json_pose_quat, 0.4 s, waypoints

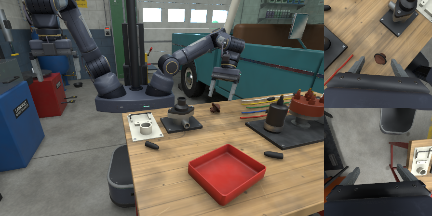R 445 -241 1037, 0 0 -100, -16 99 0, 110. L 396 383 920, 31 -29 -90, -68 -73 -1, 78. Base. Camera 1081 47 1187, -91 10 -41, 11 99 0
{"right": {"position": [0.445, -0.241, 1.037], "rotation": [0.002, 0.080, -0.997, 0.001], "gripper": 0.110}, "left": {"position": [0.396, 0.383, 0.920], "rotation": [0.078, 0.907, -0.359, 0.204], "gripper": 0.078}, "base": [0.000, 0.000, 0.000]}

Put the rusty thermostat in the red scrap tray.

{"right": {"position": [0.446, -0.242, 1.037]}, "left": {"position": [0.392, 0.393, 0.908], "rotation": [0.137, 0.759, -0.614, 0.168]}}
